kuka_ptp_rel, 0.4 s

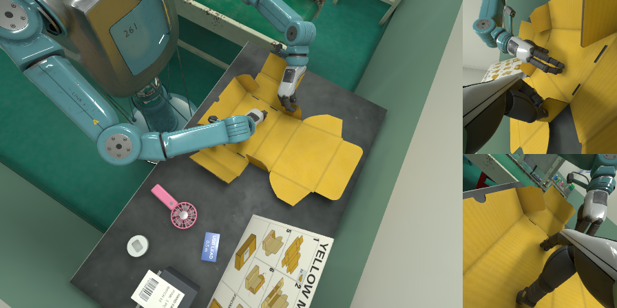R joints 64 18 -70 71 82 -55 -42, 530 -10 815, 2 3 -100, 16 99 3, 96, tips 17 -11 121, 21 106 124, 5 106 125. L joints 55 25 -43 77 68 -59 -74, 617 118 869, 49 -1 -87, 2 100 0, 0, tips 14 -41 125, 20 -53 125, 4 -54 125. Torso joints 294. Base. Camera 634 -367 1581, -14 30 -94, 86 51 4

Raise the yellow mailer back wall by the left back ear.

R: PTP_REL {A1 0.02, A2 -0.10, A3 0.02, A4 -0.22, A5 0.08, A6 -0.02, A7 -0.14}
R: GRIP(87.5)
L: PTP_REL {A1 -5.68, A2 4.79, A3 0.03, A4 11.52, A5 -2.66, A6 0.11, A7 6.37}
